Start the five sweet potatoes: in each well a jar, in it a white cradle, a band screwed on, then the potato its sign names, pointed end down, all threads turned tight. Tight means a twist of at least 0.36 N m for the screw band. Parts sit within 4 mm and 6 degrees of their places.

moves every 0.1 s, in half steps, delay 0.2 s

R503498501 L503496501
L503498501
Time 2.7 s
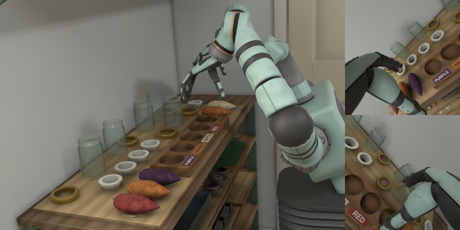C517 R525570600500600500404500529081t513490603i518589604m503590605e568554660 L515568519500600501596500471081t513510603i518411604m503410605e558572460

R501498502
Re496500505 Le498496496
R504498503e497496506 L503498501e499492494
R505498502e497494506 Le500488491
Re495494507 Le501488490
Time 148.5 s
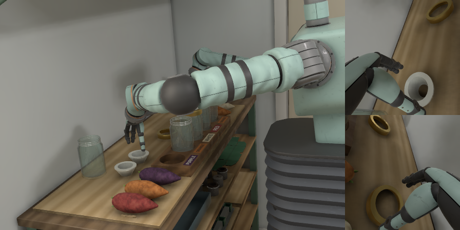C517 R505617675500600500413500451081t513490603i518588605m503589606e594585670 L461614558500600500549500413081t513508604i518414605m503414605e501554471

L504518498
L502526499
L502530499t500496500i500501500m500502500
L504522498t500490500i500507500m500508500
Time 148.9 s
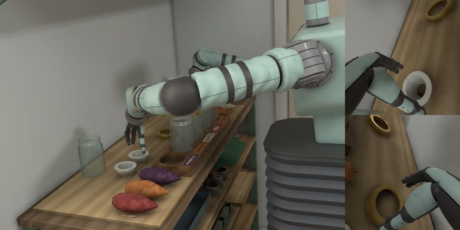C517 R505617675500600500413500451081t513490603i518588605m503589606e594585670 L461616558500600500549500413081t513508604i518414605m503414605e501556472

L504512498t500488500i500510500m500512500
Lt500495500m500510500
Lt500498500i500499499m500505500
Lt500493500i501500500m501500500
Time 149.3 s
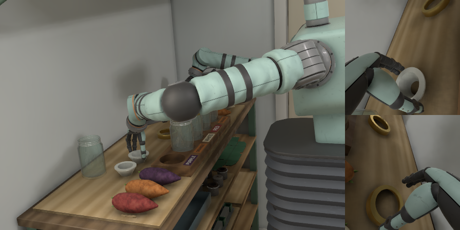C517 R505617675500600500413500451081t513490603i518588605m503589606e594585670 L461621558500600500549500413064t513498604i517422606m503423605e501558472

Lt500484500i500505501m500502500
Lt501477499i500512501m500506500
L502494499t501478498i499514500m500509499
L502480499i499514500m501510499
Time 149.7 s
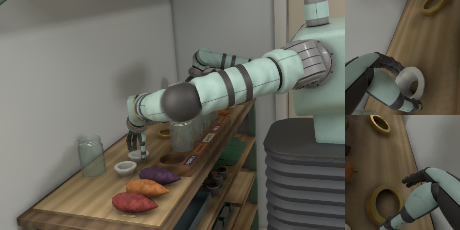C517 R505617675500600500413500451081t513490603i518588605m503589606e594585670 L461621558500600500549500413061t513496604i518422606m503422605e501558472

L502460499t501479498
L502436499500494500500
L504414498500488500500t501479498i499512500m500509499
L509406500500486500500t501480498m500508499
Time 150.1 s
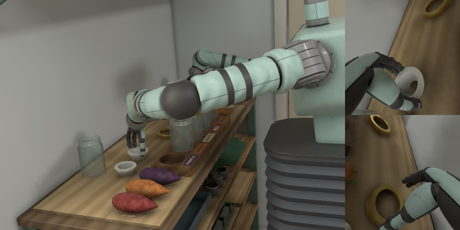C517 R505617675500600500413500451081t513490603i518588605m503589606e594585670 L461616558500600500550500413060t513495604i518423606m503423605e501554471

L516406500500486500500t501481499
L526416502500486500500t501482499i499511501
L536430503500488500500i500510501m501507500
L548444504500488500500t500483499
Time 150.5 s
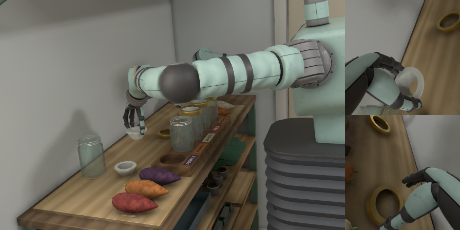C517 R505617675500600500413500451081t513490603i518588605m503589606e594585670 L463596558500600500558500419060t513496604i518423605m503423605e502543469

L560456506500488500500t500481499
L575468509500486500500t500480498i499512500m500509499
L591480512499486498500t501479498i499513500
L595492512499486498500
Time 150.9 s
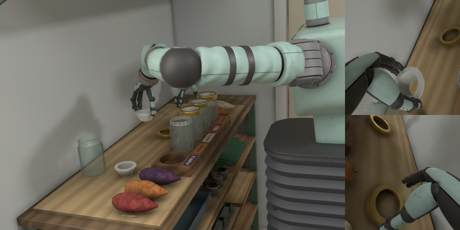C517 R505617675500600500413500451081t513490603i518588605m503589606e593585670 L475585559499600500566501425060t513496604i518422606m503423605e503536468

L590502511500486500500
L566514508500488500500
L539518504501492497500i499512500
L519512501501496497500
